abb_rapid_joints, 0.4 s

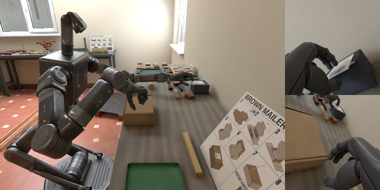R joints 46 61 -11 122 90 -77 -7, 450 -240 935, 13 16 -98, 63 75 21, 36, tips 15 21 124, 23 72 126, 6 72 125, -10 40 66, -22 39 59. L joints 63 26 -41 61 -25 -26 71, 819 292 860, 77 10 -63, -62 -9 -78, 30, tips 15 -25 124, 24 -69 125, 6 -69 126, -9 -40 66, -21 -39 60. Torso joints 178. Base. Camera 489 -999 1304, -2 92 -39, 100 1 -2
T_ROB_R: MoveAbsJ [46.4,61.2,-11.3,121.6,89.8,-77.2,-7.1], vmax, fine, tool0;
T_ROB_R: g_MoveTo 35.8;
T_ROB_R: Set_thumb [14.9,21.3,124.5];
T_ROB_R: Set_index [23.4,72.3,125.7];
T_ROB_R: Set_middle [6.2,71.9,124.9];
T_ROB_R: Set_ring [-10.4,40.0,65.9];
T_ROB_R: Set_little [-21.5,39.2,59.4];
T_ROB_L: MoveAbsJ [63.2,26.2,-41.0,60.8,-24.6,-26.4,71.1], vmax, fine, tool0;
T_ROB_L: g_MoveTo 29.5;
T_ROB_L: Set_thumb [15.0,-24.7,124.2];
T_ROB_L: Set_index [23.9,-68.9,125.3];
T_ROB_L: Set_middle [6.2,-69.5,125.6];
T_ROB_L: Set_ring [-9.5,-40.3,65.6];
T_ROB_L: Set_little [-21.4,-39.0,59.5];
Set_torso [178.0];
Set_base [0.0,0.0,0.0];

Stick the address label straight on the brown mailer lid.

T_ROB_R: g_MoveTo 36.1;
T_ROB_R: Set_thumb [14.8,21.1,124.4];
T_ROB_R: Set_index [23.5,72.5,126.0];
T_ROB_R: Set_middle [6.2,72.1,124.9];
T_ROB_R: Set_ring [-10.5,40.0,66.0];
T_ROB_R: Set_little [-21.2,38.5,59.3];
T_ROB_L: MoveAbsJ [63.4,26.3,-41.1,60.9,-24.2,-26.6,70.9], vmax, fine, tool0;
T_ROB_L: g_MoveTo 19.0;
T_ROB_L: Set_thumb [15.0,-28.7,124.2];
T_ROB_L: Set_index [24.0,-62.9,125.4];
T_ROB_L: Set_middle [6.2,-62.3,125.7];
T_ROB_L: Set_little [-21.1,-39.1,59.2];
Set_base [0.1,0.1,0.0];
